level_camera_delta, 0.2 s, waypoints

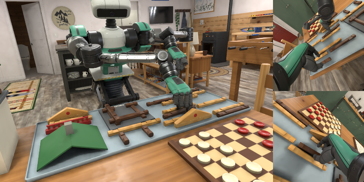R 169 309 658, 2 100 1, 46 0 -89, 19, tips 15 23 124, 16 70 125, 6 44 74, -10 40 66, -21 39 59. L 186 219 896, 0 100 0, -40 0 92, 12, tips 15 -28 124, 15 -66 126, 7 -43 74, -10 -40 66, -22 -39 59. Base. Camera 340, -2 32 95, 100 6 0

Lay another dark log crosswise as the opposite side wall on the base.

R498500504500499501499t500500500i500500500m500500500r499500500l500500499 L500500500500500500501t500500500i500500500m500500500r500500500l501500499 B500500500
